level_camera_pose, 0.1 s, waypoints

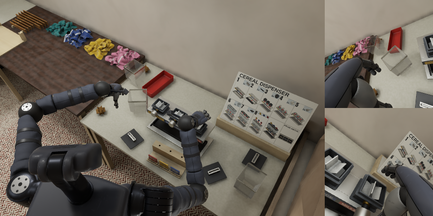R 121 1100 755, 7 99 10, 59 -12 80, 96, tips 15 -25 116, 21 117 118, 4 118 119, -12 118 115, -28 111 97. L -284 1029 887, 0 100 0, -16 0 -99, 77, tips 15 -1 124, 24 -92 126, 6 -93 126, -10 -40 66, -22 -39 59. Base. Camera 1337, -4 78 62, 100 5 0
R530775439507599510559488580096t500500500i500500500m500500500r500500500l500500500 L429757472500600500484500401077t500500500i500500500m500500500r500500500l500500500 B500500500

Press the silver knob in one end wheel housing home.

R530778439508599509559488580096t501506504i500493504m500493504r500493504l500494503 Lr500499499l500500499
